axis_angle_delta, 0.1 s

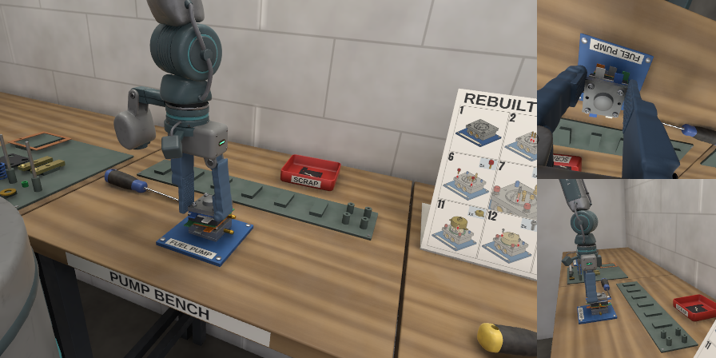R 396 -122 64, 0 1 -100, 3 100 1, 55. Base. Camera -52 -417 372, 85 30 -43, 36 -93 7

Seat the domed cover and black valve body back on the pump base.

position: 0.0 0.0 0.1; rotation: -0.97 -0.26 -0.02 0.1; gripper: 4.5
base: 0.0 0.0 0.0
